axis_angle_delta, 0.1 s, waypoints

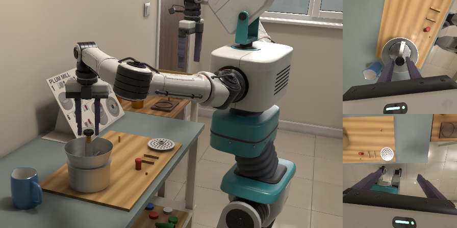R 345 -140 356, 0 0 -100, 0 -100 0, 128. L 442 372 205, 0 0 -100, -82 -57 0, 43. Base. Camera -384 1357 738, 44 -83 -34, -87 -49 5

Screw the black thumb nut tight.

right position: 0.0 0.0 0.1
left position: 0.0 0.0 0.0; rotation: 0.00 0.00 1.00 16.4
base: 0.0 0.0 0.0
